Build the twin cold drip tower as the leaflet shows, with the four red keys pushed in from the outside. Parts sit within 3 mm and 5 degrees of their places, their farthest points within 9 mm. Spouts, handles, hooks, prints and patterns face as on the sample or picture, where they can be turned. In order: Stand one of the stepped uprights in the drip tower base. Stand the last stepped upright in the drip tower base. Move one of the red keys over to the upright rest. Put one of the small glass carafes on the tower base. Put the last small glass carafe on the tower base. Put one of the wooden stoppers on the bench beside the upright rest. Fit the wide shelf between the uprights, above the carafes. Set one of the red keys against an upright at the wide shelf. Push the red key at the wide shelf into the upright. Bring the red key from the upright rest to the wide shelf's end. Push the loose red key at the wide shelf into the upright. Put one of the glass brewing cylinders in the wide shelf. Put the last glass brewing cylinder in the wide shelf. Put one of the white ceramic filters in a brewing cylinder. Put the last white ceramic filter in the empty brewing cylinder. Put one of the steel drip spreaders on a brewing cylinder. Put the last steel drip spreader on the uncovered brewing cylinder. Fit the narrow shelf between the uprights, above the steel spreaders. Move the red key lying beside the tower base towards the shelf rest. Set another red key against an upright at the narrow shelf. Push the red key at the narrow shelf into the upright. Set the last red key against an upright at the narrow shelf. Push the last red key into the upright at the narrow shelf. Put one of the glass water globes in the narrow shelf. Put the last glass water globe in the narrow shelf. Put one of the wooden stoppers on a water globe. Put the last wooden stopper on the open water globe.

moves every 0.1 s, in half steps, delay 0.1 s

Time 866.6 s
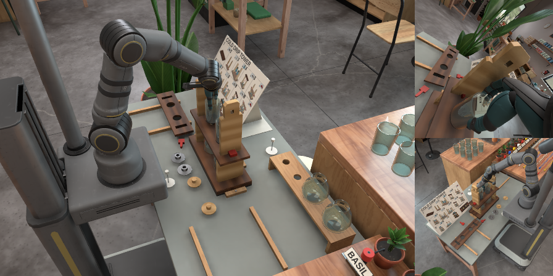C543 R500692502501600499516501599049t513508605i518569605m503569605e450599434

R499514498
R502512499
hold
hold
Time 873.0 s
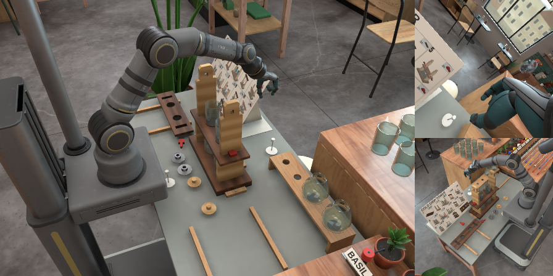C543 R552692505501600498596499528020t513517604i513562605m505537563e467614456

R539602488503548501500
R536608486503548501500
R528614485504548500500
R522618487504546500500
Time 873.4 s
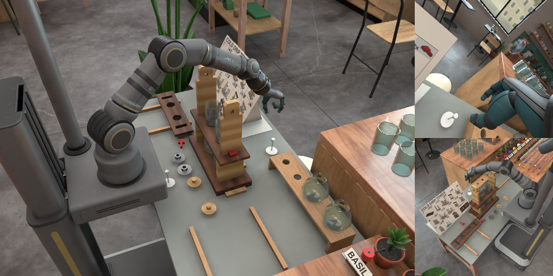C543 R558710503500600499600500500020t513517604i513562605m505537563e471626466

R515614491502534499500
R509602492502522499500
R504576495
R502550496
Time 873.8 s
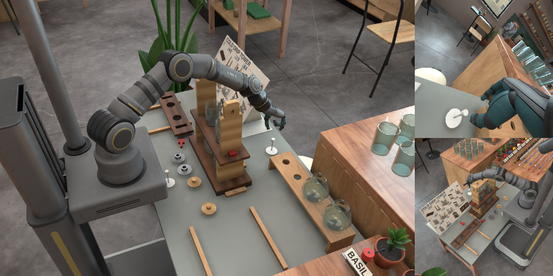C543 R560727502500600500599500484020t513517604i513562605m505537563e474637472

R500526500
R499510498500500500500
hold
R501498497
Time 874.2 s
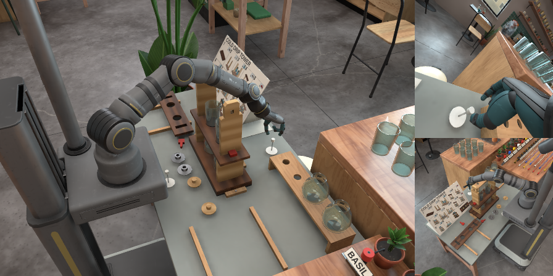C543 R560731502500600500599500483020t513517604i513562605m505537563e475642474

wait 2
R501506497
R499516498
R501526497
R500532500498500501500
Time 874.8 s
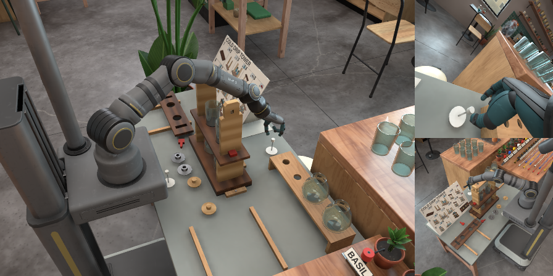C543 R560733502500600500599500483020t513517604i513562605m505537563e475643474

R502530499
R502524499
R501514497
hold
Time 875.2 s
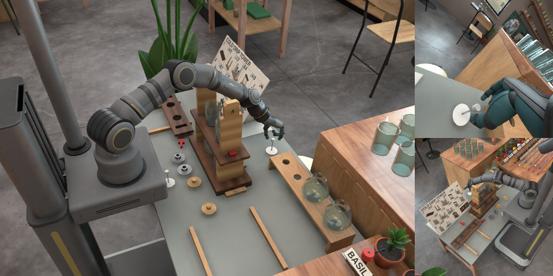C543 R560738502500600499599500483020t513517604i513562605m505537563e476647474

hold
Rt500503500i500497500
Rt500505500i500495500
hold
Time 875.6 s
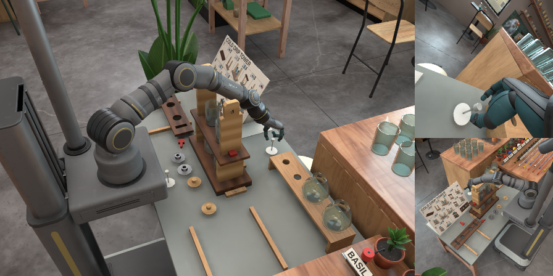C543 R560738502500600499599500483018t513518604i513561605m505537563e476647474

Rt500504500i500495500
Rt500503500i500495500
Rt500503500i500495500
Rt500504500i500495500
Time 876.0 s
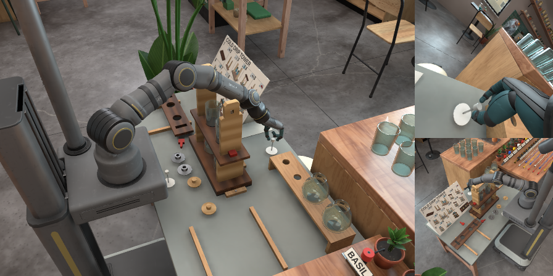C543 R560738502500600499599500483010t513523604i513554605m505537563e476647474

Ri500495500
Rt500504500i500495500
Rt499504500i500495500
Rt499500500i500498500
